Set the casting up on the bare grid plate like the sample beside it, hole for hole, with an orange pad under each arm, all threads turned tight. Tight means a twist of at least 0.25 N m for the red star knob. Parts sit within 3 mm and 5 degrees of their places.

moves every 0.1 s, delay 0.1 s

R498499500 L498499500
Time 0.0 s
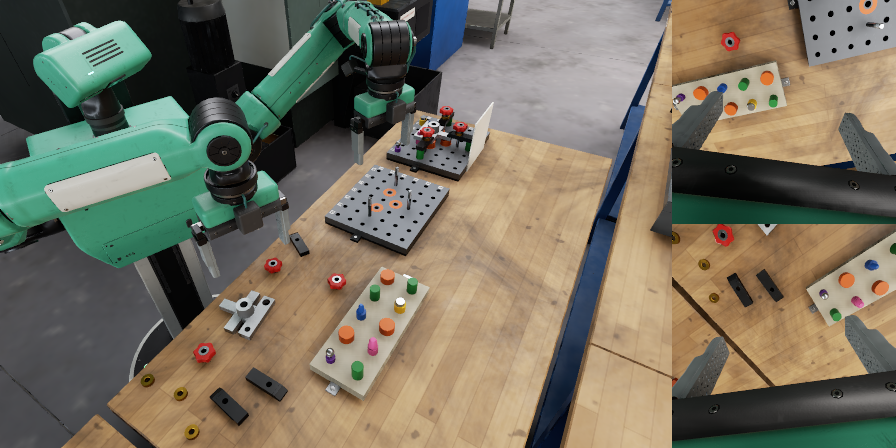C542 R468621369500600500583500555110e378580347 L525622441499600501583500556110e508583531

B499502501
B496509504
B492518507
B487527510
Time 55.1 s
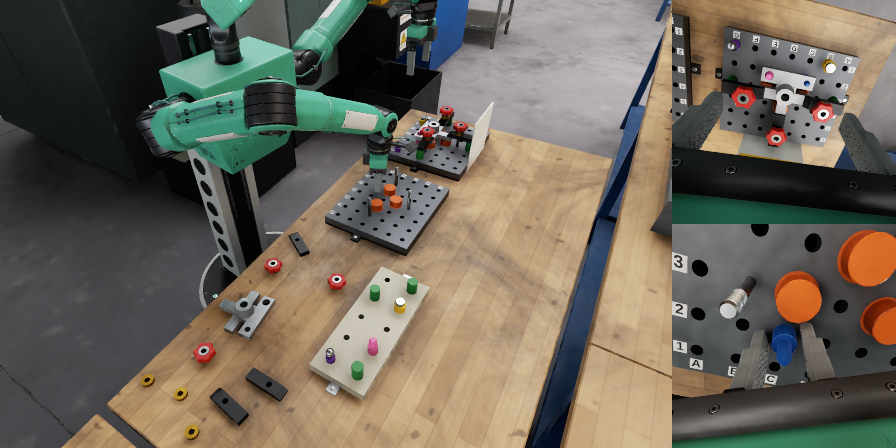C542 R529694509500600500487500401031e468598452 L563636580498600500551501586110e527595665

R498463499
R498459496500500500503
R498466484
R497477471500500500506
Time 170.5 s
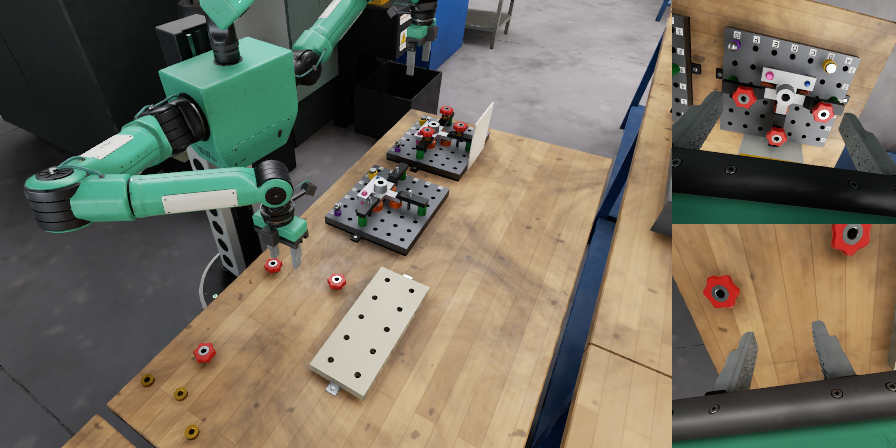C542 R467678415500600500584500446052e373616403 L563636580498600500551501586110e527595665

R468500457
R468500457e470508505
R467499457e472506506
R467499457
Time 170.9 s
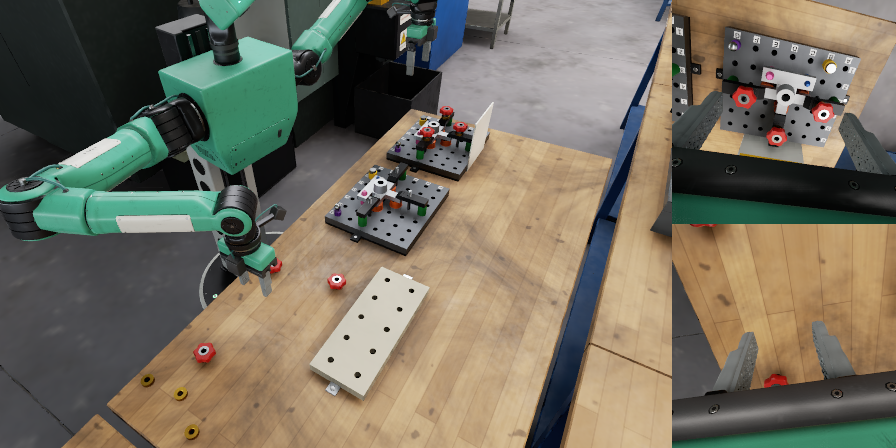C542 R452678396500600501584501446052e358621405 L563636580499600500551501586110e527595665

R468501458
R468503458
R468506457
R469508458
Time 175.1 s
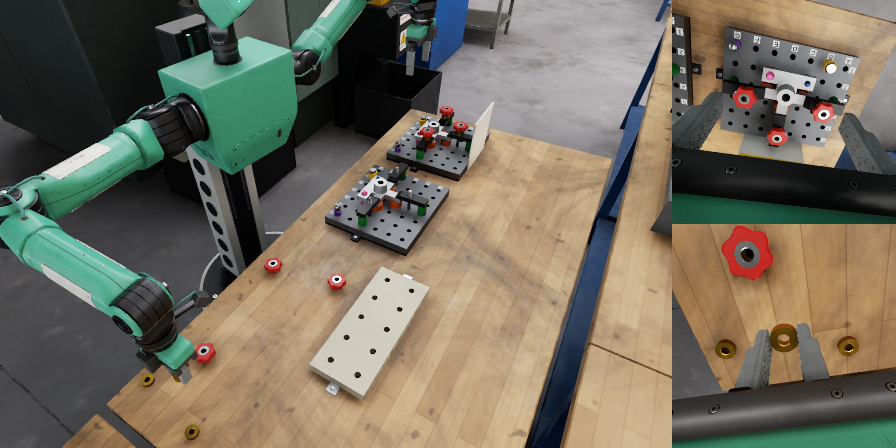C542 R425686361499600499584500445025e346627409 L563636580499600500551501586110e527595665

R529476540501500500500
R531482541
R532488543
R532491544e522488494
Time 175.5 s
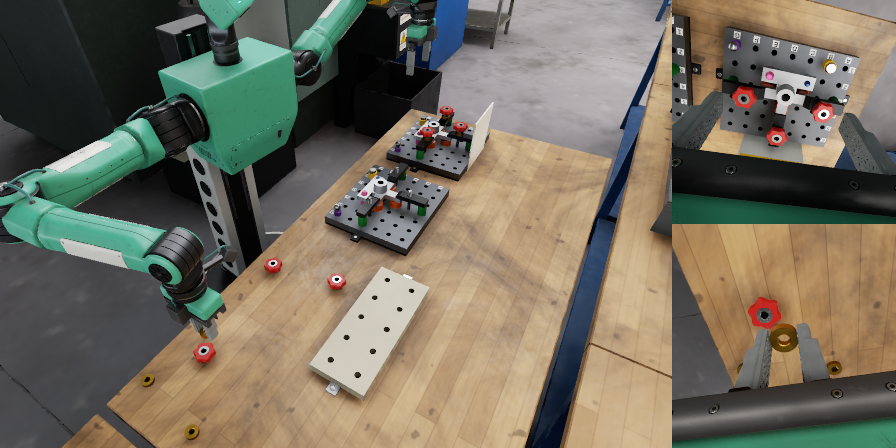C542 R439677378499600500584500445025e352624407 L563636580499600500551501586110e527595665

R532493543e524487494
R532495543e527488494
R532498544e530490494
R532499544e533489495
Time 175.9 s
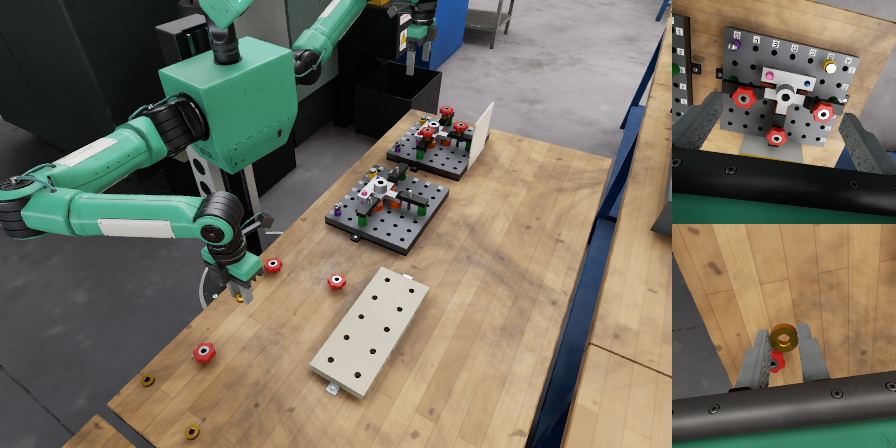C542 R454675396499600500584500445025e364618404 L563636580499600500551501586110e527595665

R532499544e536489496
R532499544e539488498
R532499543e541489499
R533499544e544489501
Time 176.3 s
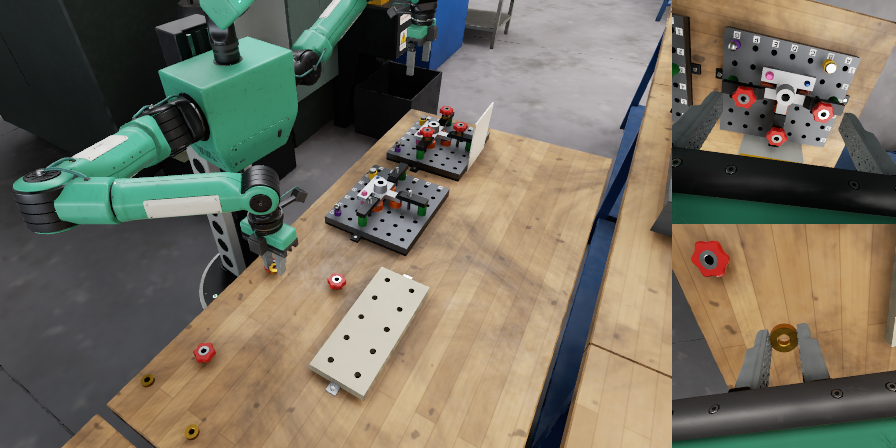C542 R469675415499600500584501445025e380613402 L563636580499600500551501586110e527595665

R533499544e545489503
R532499543e547490506
R532499543e547491508
R532499544e548491511
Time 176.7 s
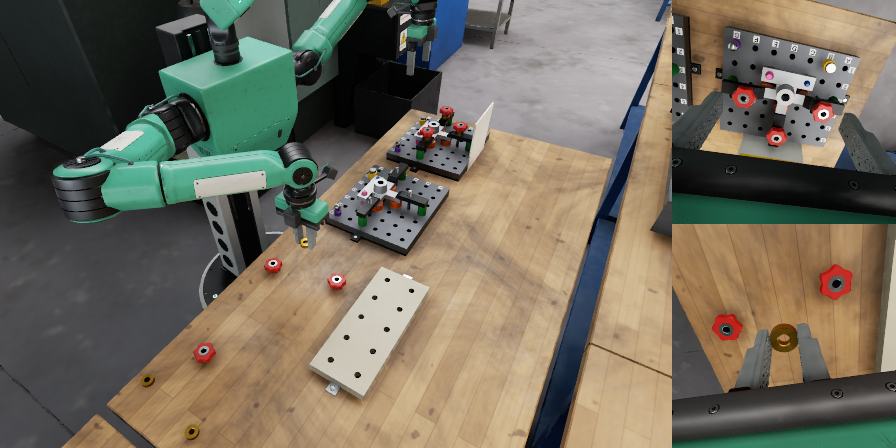C542 R485674434499600500584501445025e401608404 L563636580499600500551501586110e527595665

R532499544
R531499543
R532499543
R532499543e547495522
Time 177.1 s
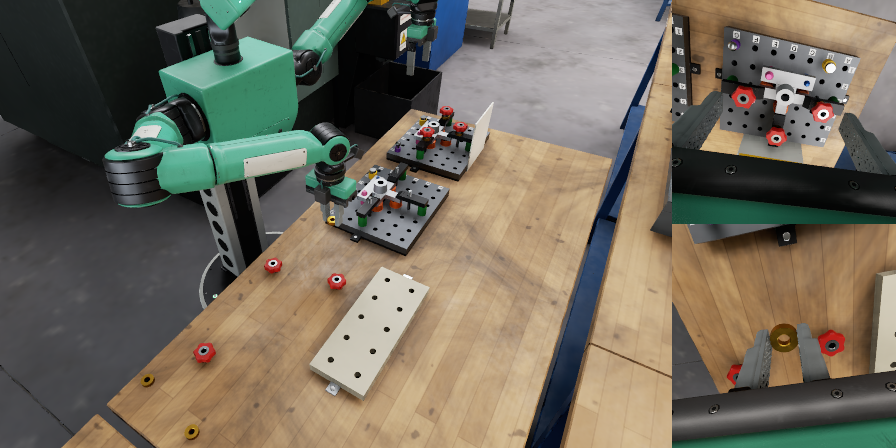C542 R501674453499600500584501445025e422605410 L563636580499600500551501586110e527595665

R531499543e545494525
R530499542
R528501539
R524504533
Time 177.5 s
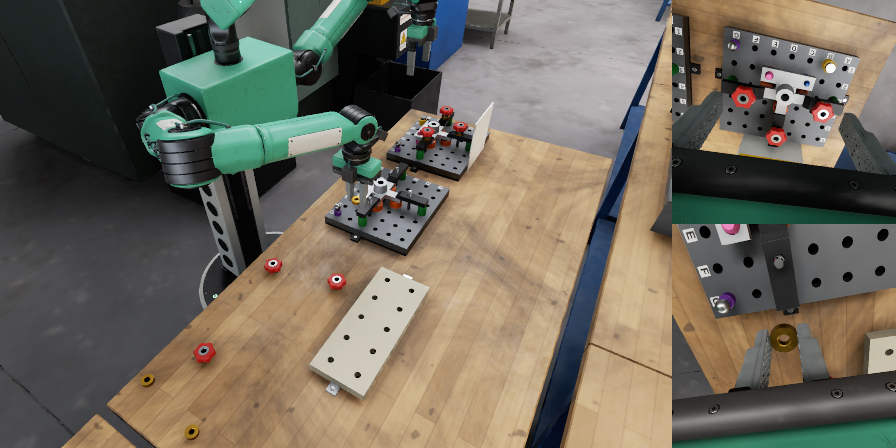C542 R516675471499600500584501445025e442604421 L563636580499600500551501586110e527595665

R514508521
R506511509
R500508502
hold
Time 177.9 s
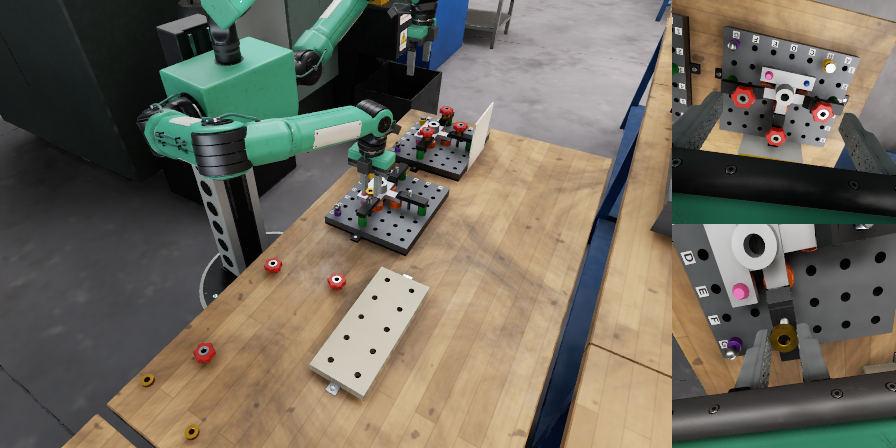C542 R522679479499600500584500445025e448606425 L563636580499600500551501586110e527595665

hold
hold
hold
hold
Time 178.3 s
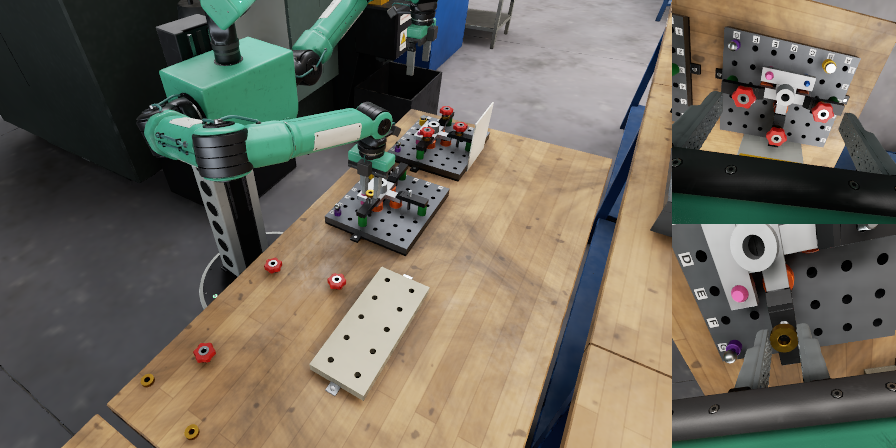C542 R522679479500600500584500445025e448606425 L563636580498600500551501586110e527595665

R498499499
R498499498
hold
hold
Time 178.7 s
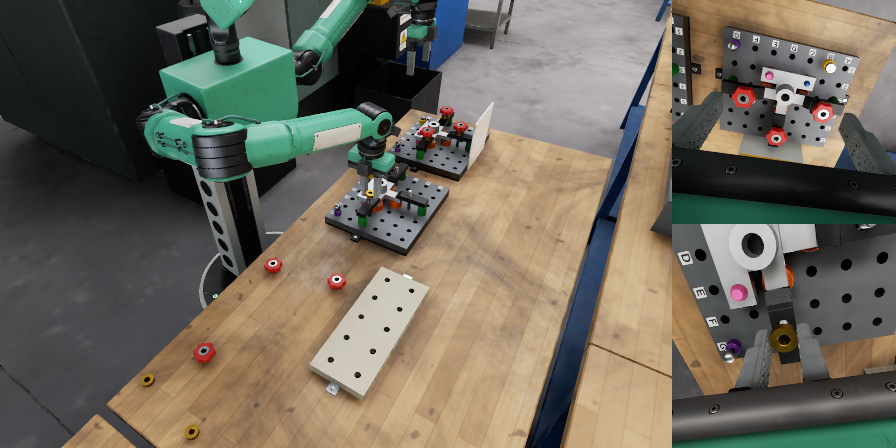C542 R522679478500600500584500445025e448606425 L563636580498600500551501586110e527595665

hold
R498502500
R498504500
R498505500
R498505500
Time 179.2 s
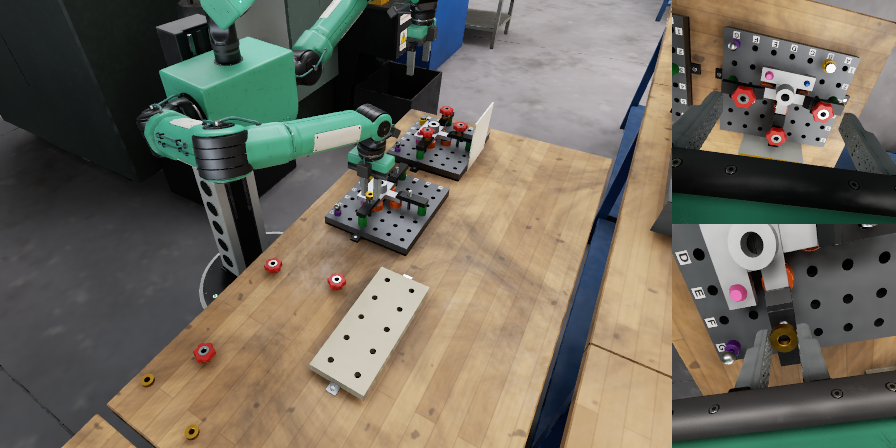C542 R522681478500600500584500445025e448607424 L563636580498600500551501586110e527595665

R499506500
R499508500
R499508500
R498507500
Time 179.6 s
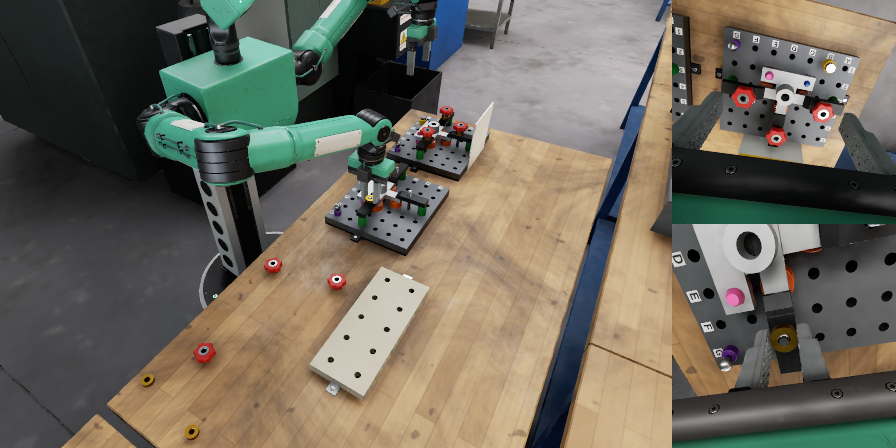C542 R522684478500600500584500446025e449609424 L563636580498600500551501586110e527595665

hold
hold
hold
R499500500500499500510
hold
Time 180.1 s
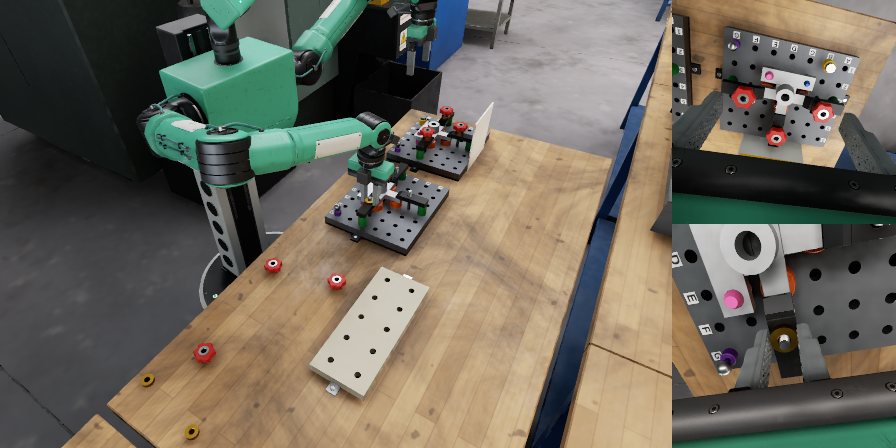C542 R521685478500600500584500446028e449610424 L563636580499600500551501586110e527595665

hold
hold
R498493499
R498482499
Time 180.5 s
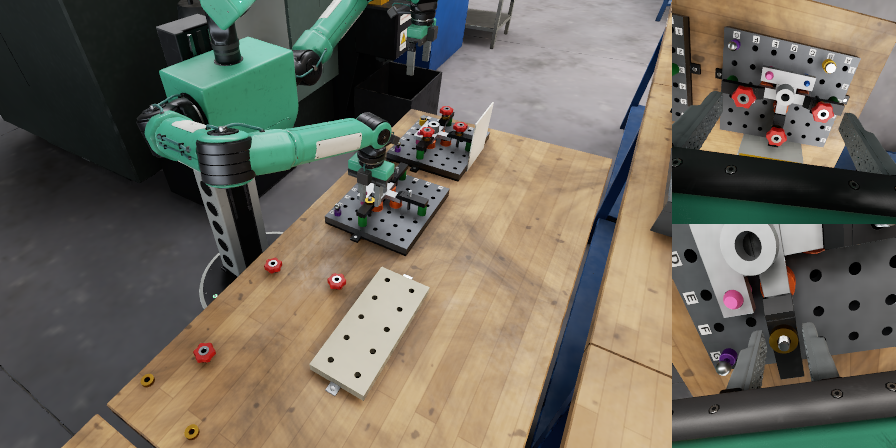C542 R521684478500600500584500446034e449609424 L563636580498600500551501586110e527595665

R494478492500500500504
R487483479e481490489
R479490467500501500509
R474495458
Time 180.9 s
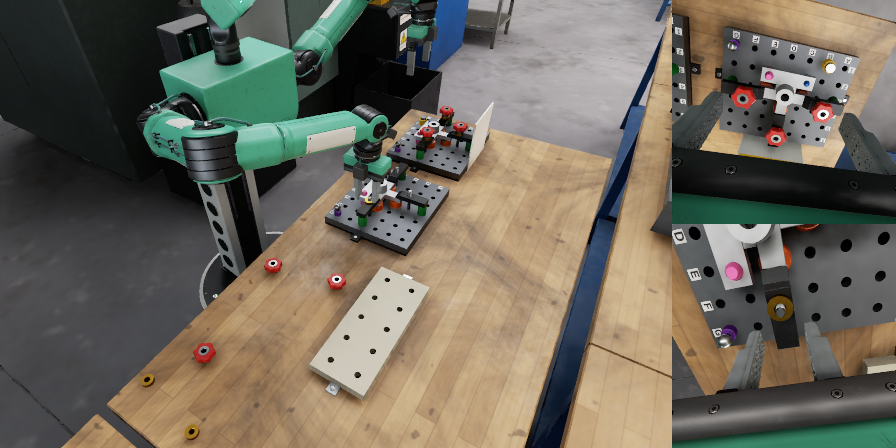C542 R516677470500600500584500446043e440605420 L563636580498600500551501586110e527595665

R472499454500500500506
R471500454
R471500454e459504479
R472499454e459503482
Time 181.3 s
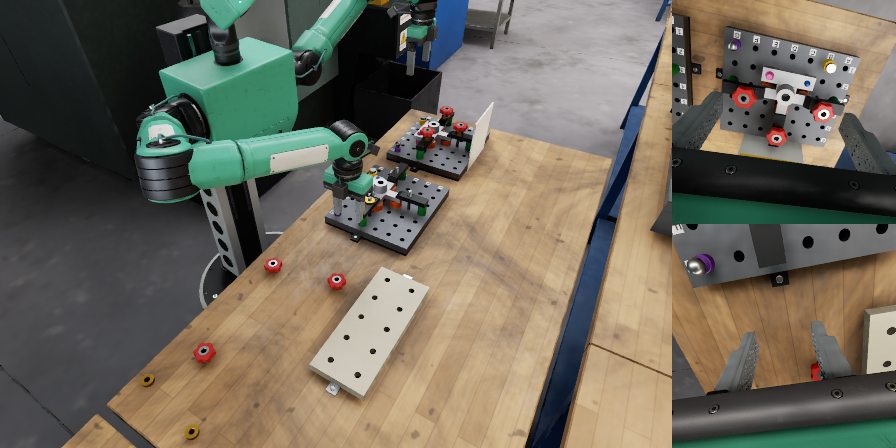C542 R503677450500600500584500446049e421607409 L563636580498600500551501586110e527595665

R472499454e458505484
R471499454e460507487
R471499454500500500503e460508489
R471499453e461508491
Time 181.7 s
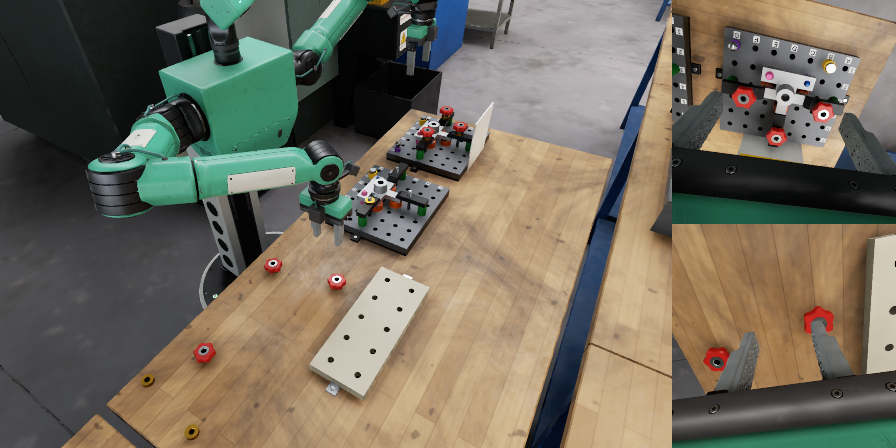C542 R491677430500600500584500446051e402610404 L563636580498600500551501586110e527595665

R472500454e464508493
R472500454e466508495
R471499454
R472499455
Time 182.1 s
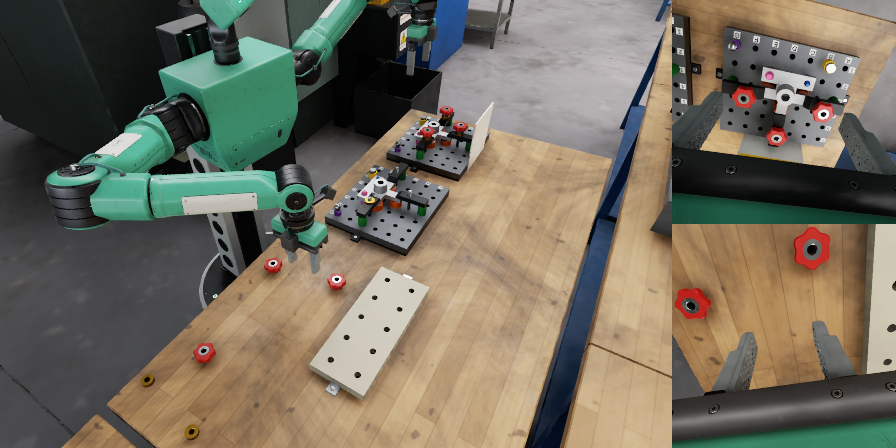C542 R478677410500600500584500446052e385614402 L563636580498600500551501586110e527595665

R472499454
R471500454
R471500454e478506501
R472499454e480503502
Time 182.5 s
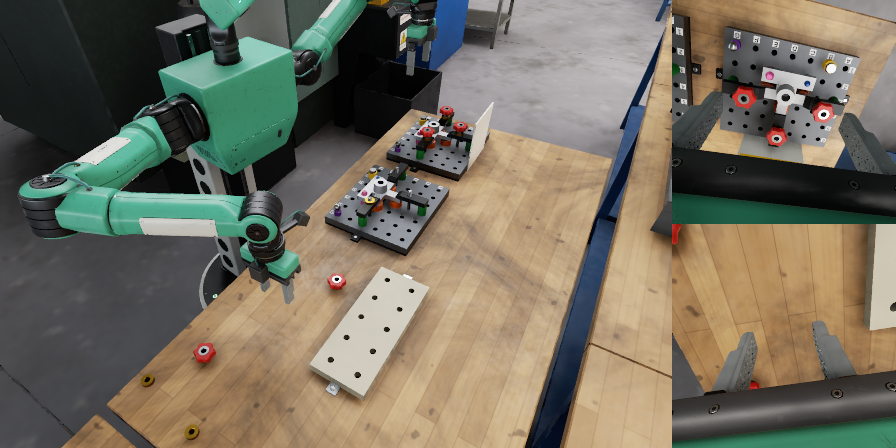C542 R464678390500600501584501446052e372618402 L563636580499600500551501586110e527595665

R473499455
R472499454
R471500454
R472501455
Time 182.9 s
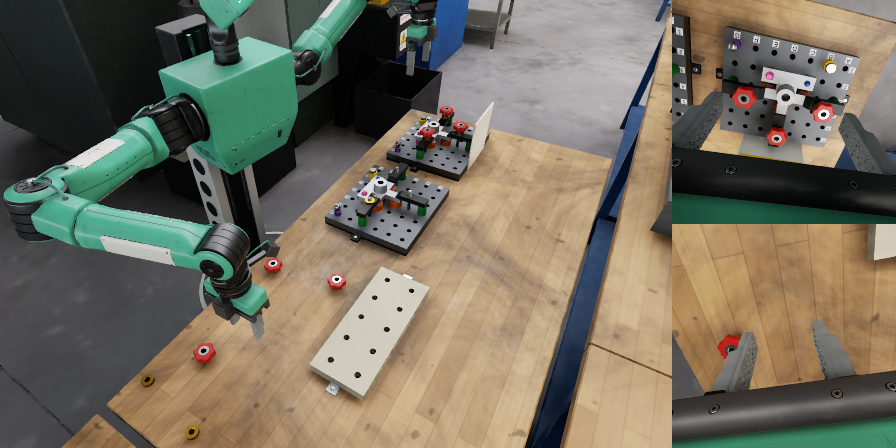C542 R452678370500600501584501446052e365621403 L563636580499600500551501586110e527595665

R472504455e496503500
R473507455e499501500
R473511456
R474517457
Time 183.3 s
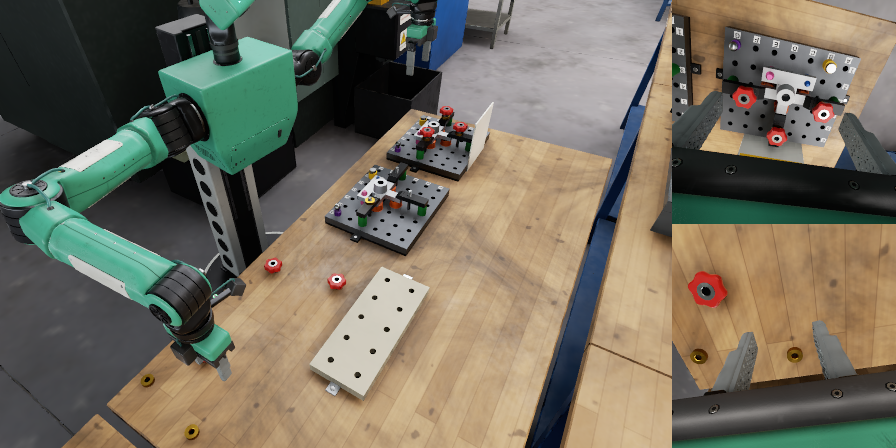C542 R439681350500600501584501446052e363622404 L563636580499600500551501586110e527595665

R477524462
R482532470
R487533479
R494528490499501500500
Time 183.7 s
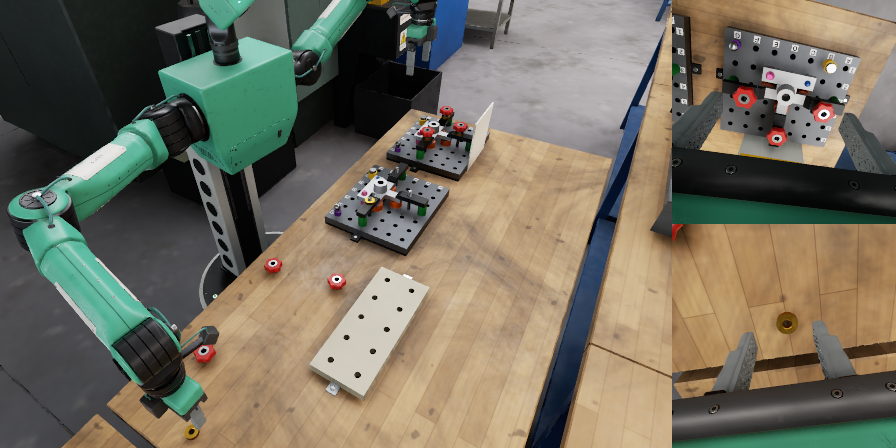C542 R430694336499600501584501446052e366628402 L563636580499600500551501586110e527595665

R498518497
R499507500
hold
R500499502
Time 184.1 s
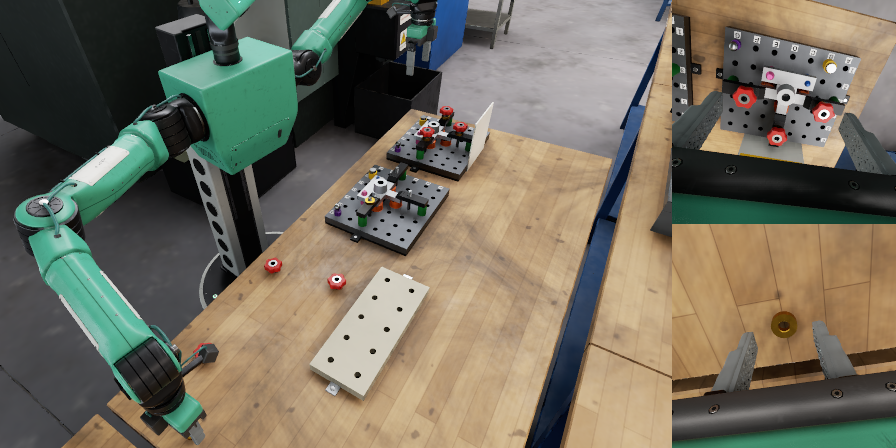C542 R429699335499600500584501445052e366629402 L563636580499600500551501586110e527595665

hold
R500502501
R500507502
R500509502500499500486
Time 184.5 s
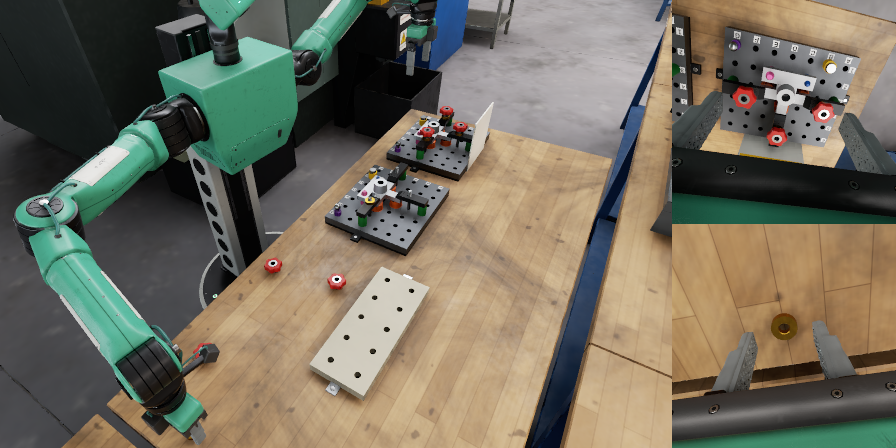C542 R430701336499600500584501445052e366630402 L563636580499600500551501586110e527595665

R500507501
R500504501
R500503501
R499502501
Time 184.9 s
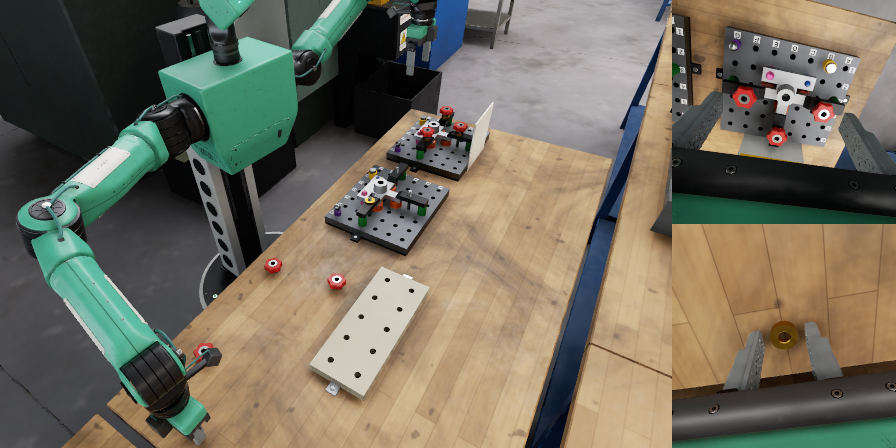C542 R430704336499600500584501446038e367631402 L563636580499600500551501586110e527595665

hold
R499499501500500500461
hold
hold
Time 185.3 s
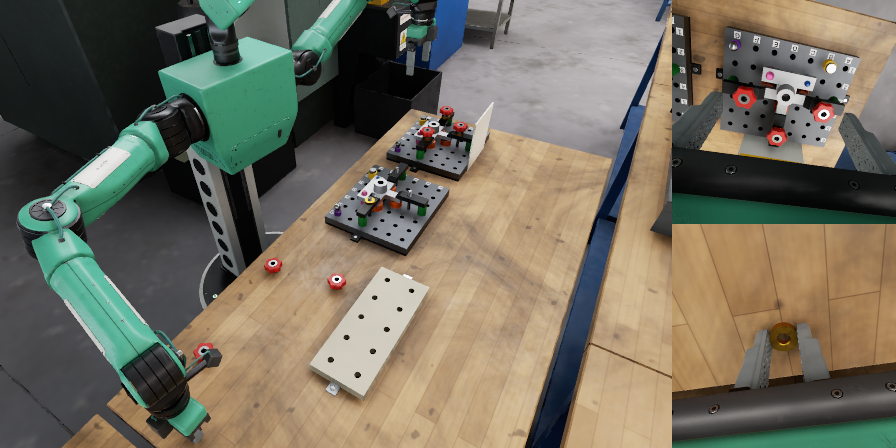C542 R430704336499600500584501446024e367631402 L563636580499600500551501586110e527595665

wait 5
R500499502
hold
R500499501
hold
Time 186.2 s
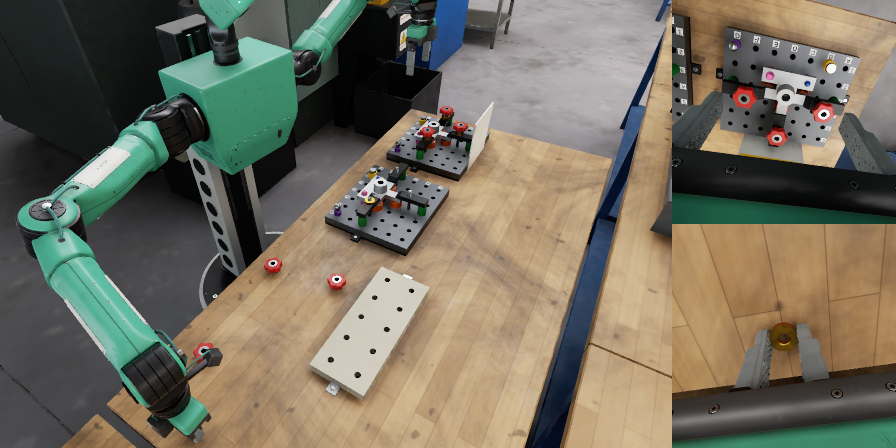C542 R430704336499600500584501446024e367631402 L563636580499600500551501586110e527595665

hold
R500485502
R502471505e499488501
R507460512
R514456521
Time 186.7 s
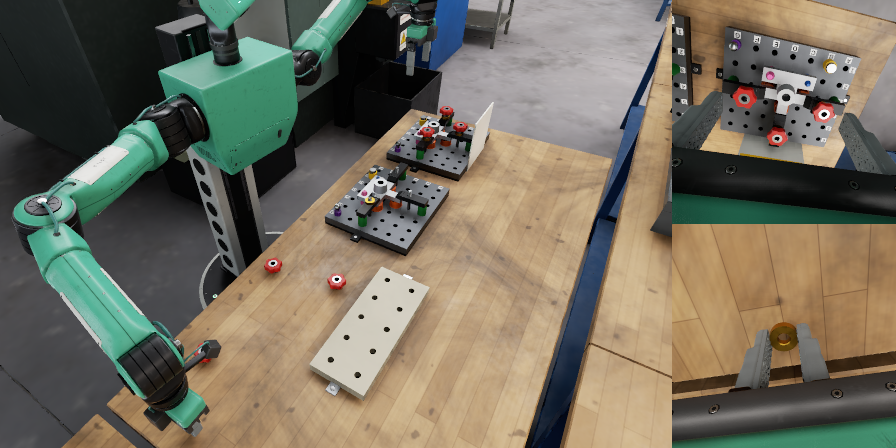C542 R432694338500600500584500446024e365627402 L563636580499600500551501586110e527595665

R520461528
R525468535
R528476539
R529481541e508490500
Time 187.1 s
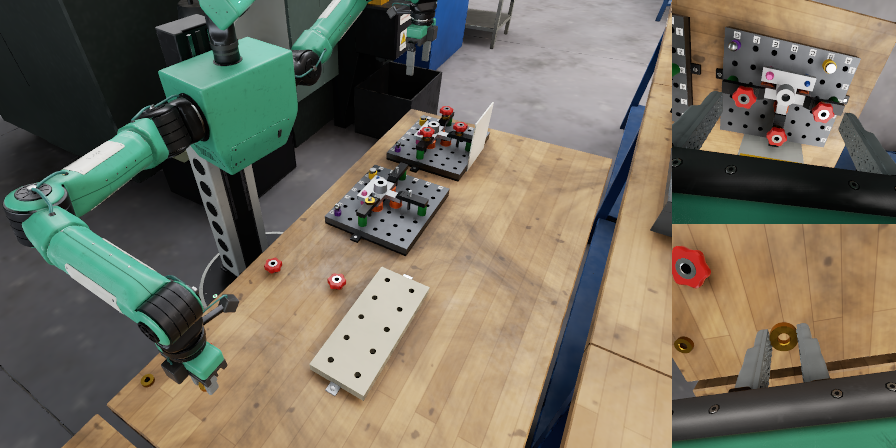C542 R443680352499600500584500446024e365622403 L563636580499600500551501586110e527595665

R530487542e513489499
R531490543e515490499
R531493543
R531495543
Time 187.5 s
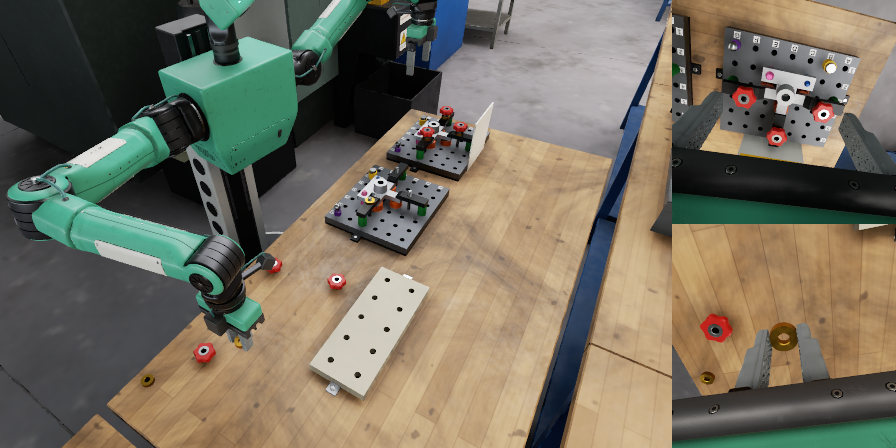C542 R457675370499600500584501446024e370618403 L563636580499600500551501586110e527595665

R531497544
R531498544
R531499544e528491500
R531500543e530490501
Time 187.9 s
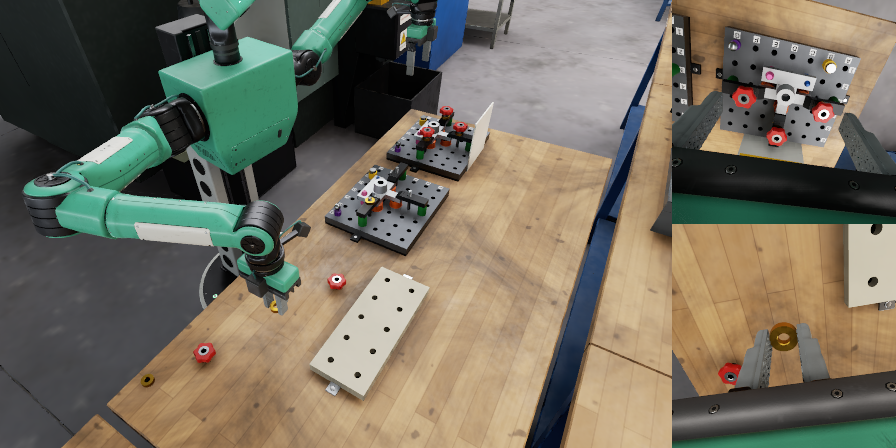C542 R472675389499600500584501446024e381615402 L563636580499600500551501586110e527595665

R531499543e532491502
R531498543
R530498542
R530499543
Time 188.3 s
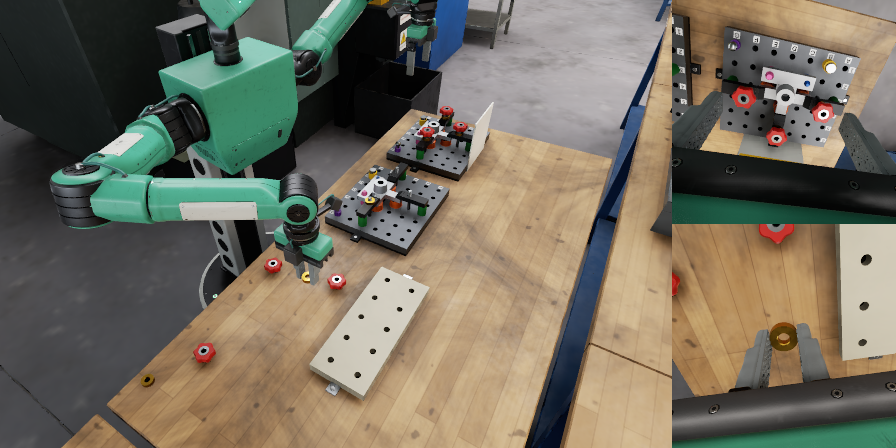C542 R487674407499600500584501446024e395612403 L563636580499600500551501586110e527595665

R531500543
R531499543e541493510
R531499543e541492512
R531499543e541494514
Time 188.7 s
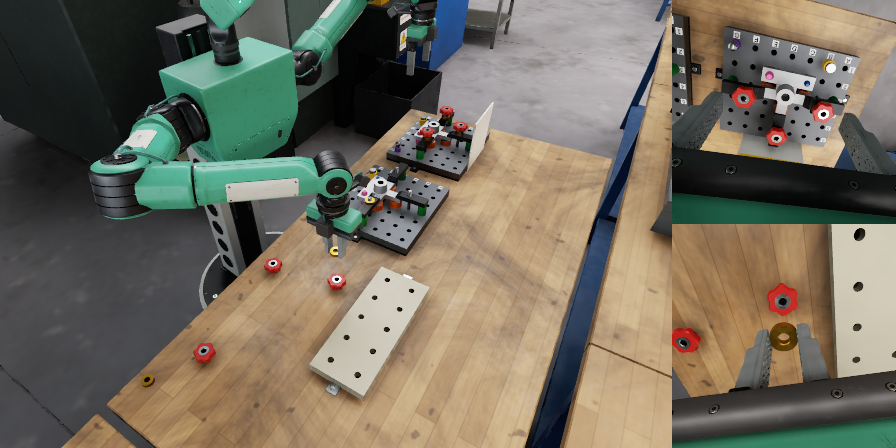C542 R502674426499600500584501446024e412609406 L563636580499600500551501586110e527595665

R531499543
R530499542
R530499542
R530499543
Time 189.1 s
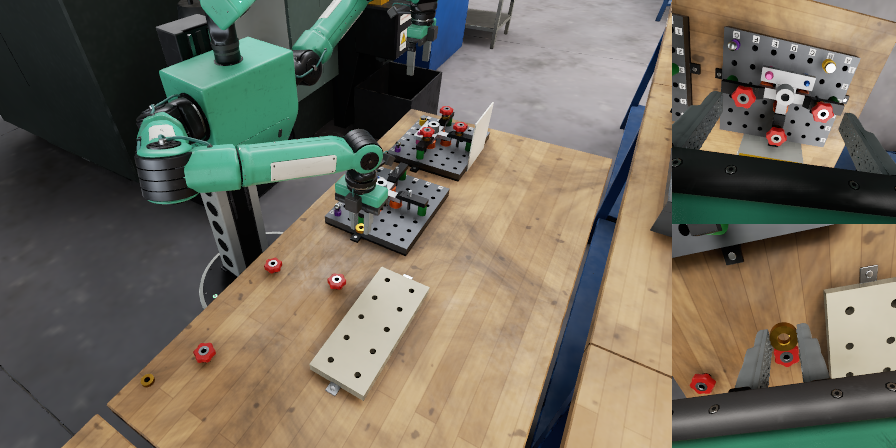C542 R517674444499600500584501446024e430608413 L563636580499600500551501586110e527595665

R531499543e541497526
R530499542
R530499542
R530499542
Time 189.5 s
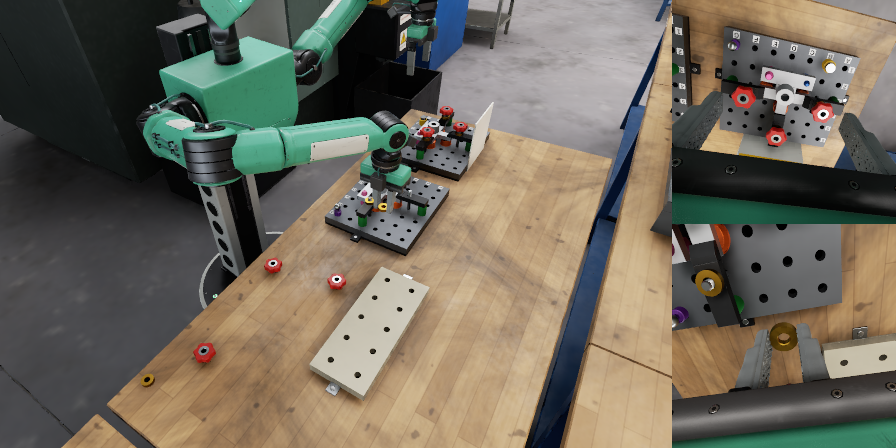C542 R532674463499600500584501446024e448607425 L563636580499600500551501586110e527595665

R530499543
R529499542
R525502536
R519506528500501499500
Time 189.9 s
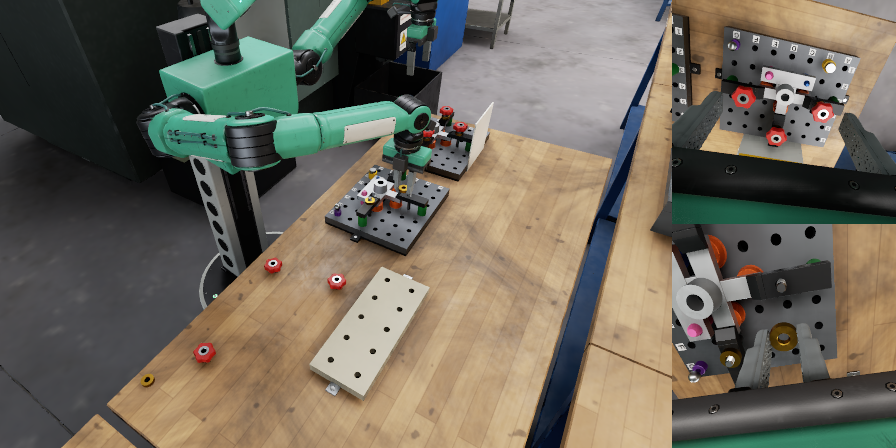C542 R546675480499600500584501446024e463609439 L563637580498600500551501586110e527595665

R511509516
R503510506
R499506500
hold
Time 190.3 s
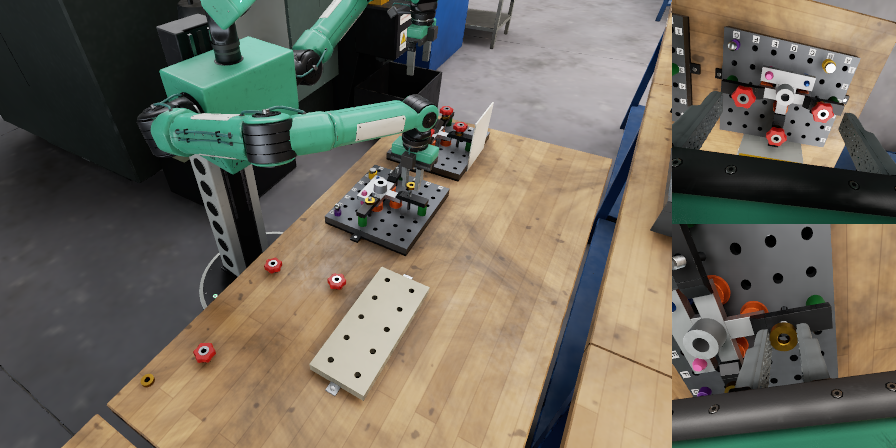C542 R549679484500600500584500445024e467612442 L563636580499600500551501586110e527595665

hold
hold
hold
hold
R498499499
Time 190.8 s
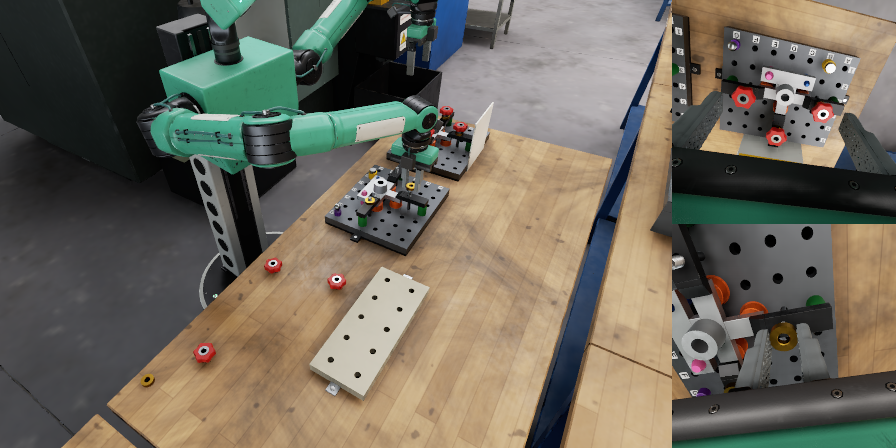C542 R549679484500600500584500445024e467612442 L563636580498600500551501586110e527595665

hold
R498499499
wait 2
R498501500
R498503500e502500503
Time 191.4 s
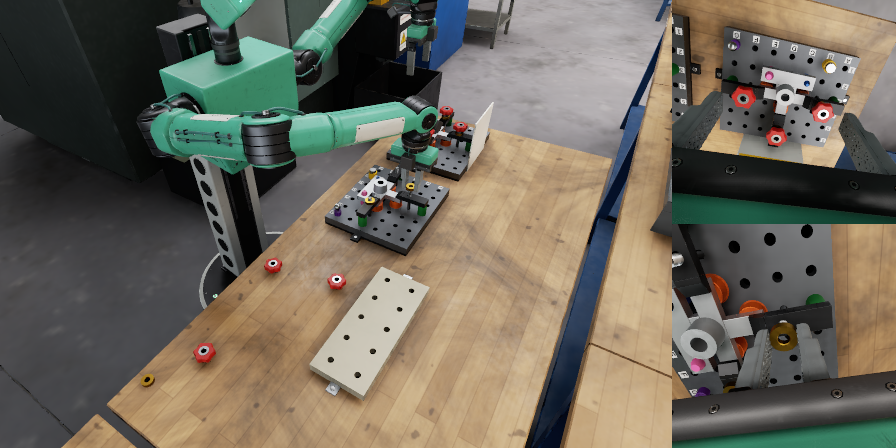C542 R549679484500600500584500445024e467612442 L563636580498600500551501586110e527595665

R498504499
R499504500
R498506500
R498508500
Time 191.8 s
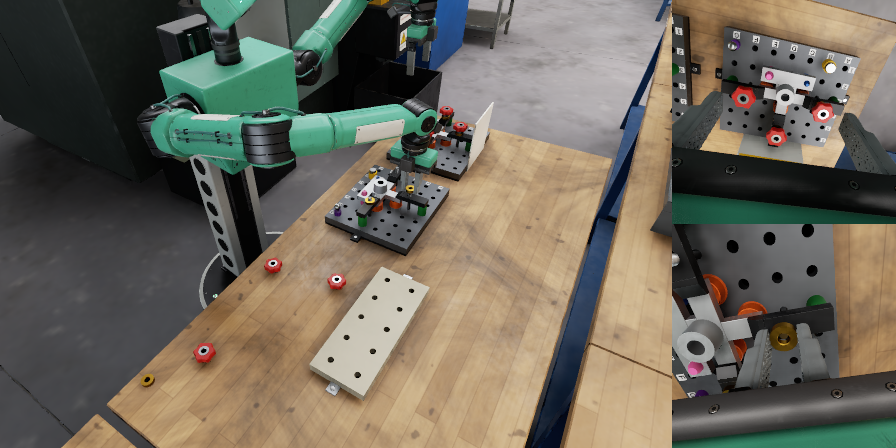C542 R549681484500600500584500445024e467612442 L563636580499600500551501586110e527595665

R499509500
R499507500
hold
R499500500
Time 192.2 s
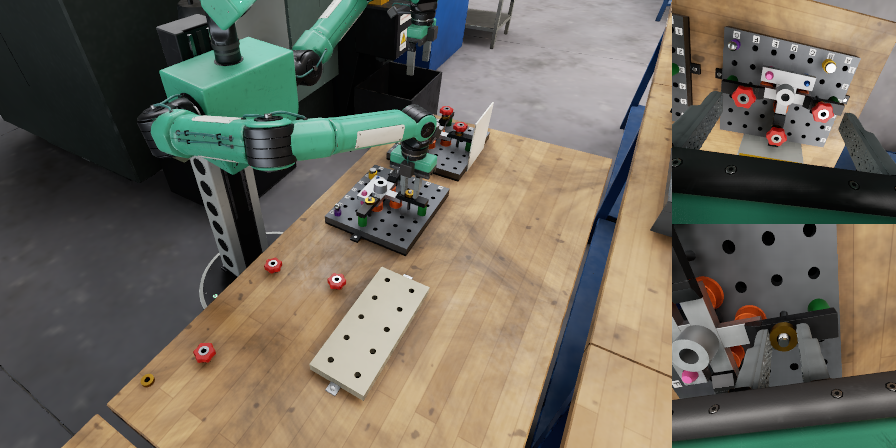C542 R549685484500600500584500445024e467614442 L563636580498600500551501586110e527595665

hold
hold
R499499500500500500511
hold
hold
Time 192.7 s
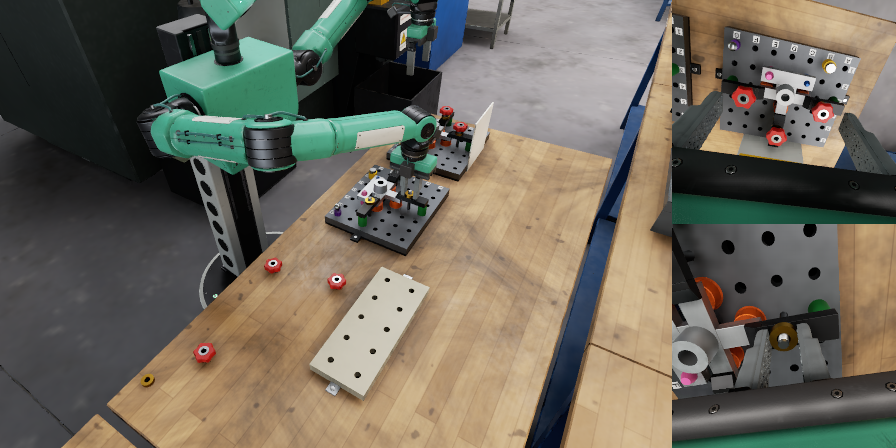C542 R549685484500600500584500445035e467614442 L563636580498600500551501586110e527595665

R498499500
R498492499
R497480499
R491474494500500500503
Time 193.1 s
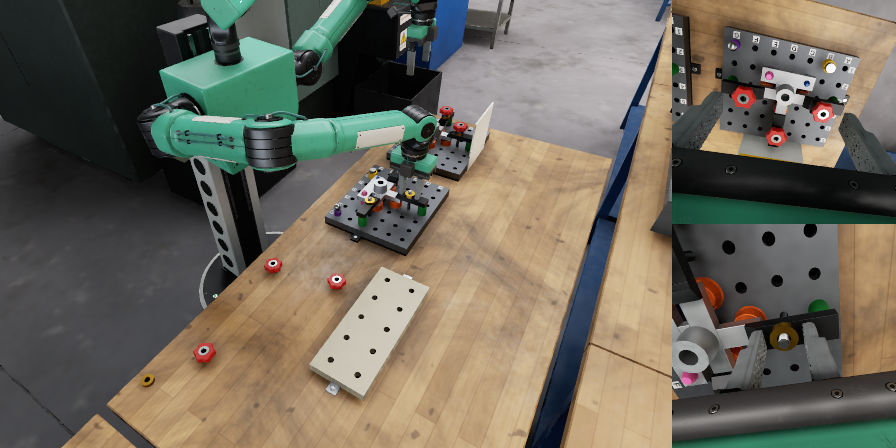C542 R549683484500600500584500445035e467612442 L563636580498600500551501586110e527595665

R481476484
R471483475500500500507
R463492468
R459497464500500500506
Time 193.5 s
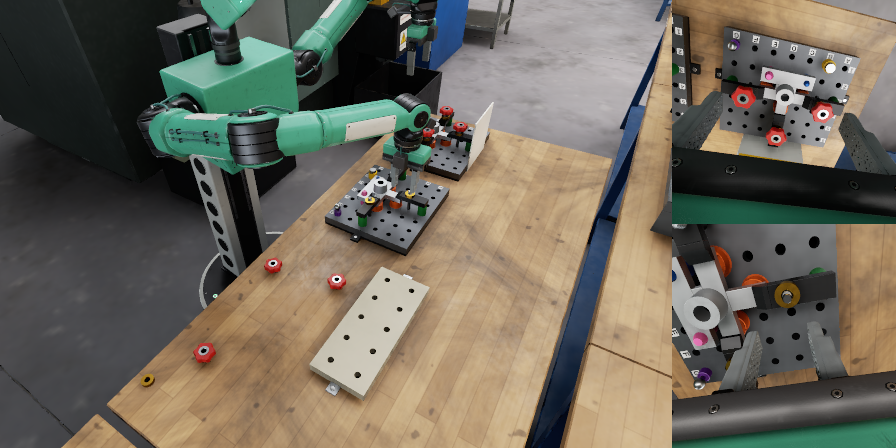C542 R540674476500600500584500445043e456607431 L563636580498600500551501586110e527595665

R458499463e462494467
R458500464
R458499465
R458500464
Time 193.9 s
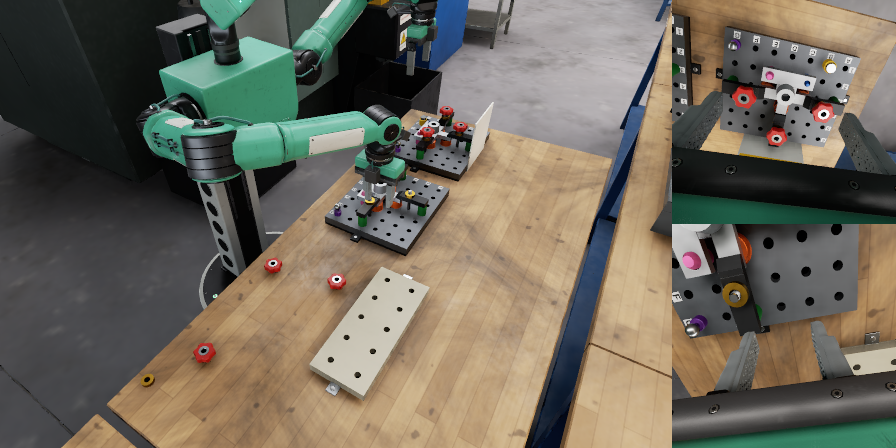C542 R521674461500600500584500445049e436605417 L563636580498600500551501586110e527595665

R459500464
R458499464500500501503e456501479
R458499464e455501482
R458499465e452504483
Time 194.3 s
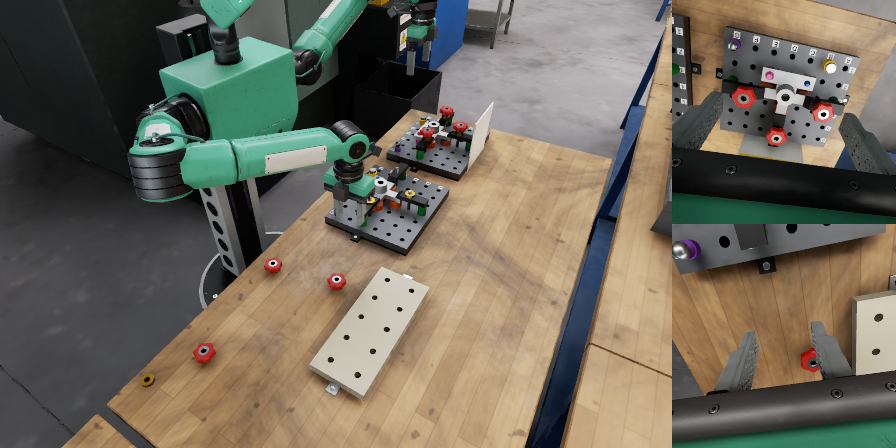C542 R503674446500600500584500445052e415606408 L563636580498600500551501586110e527595665

R459500465e452507485
R459499464e452507488
R459499464e452508491
R458500464e450511493
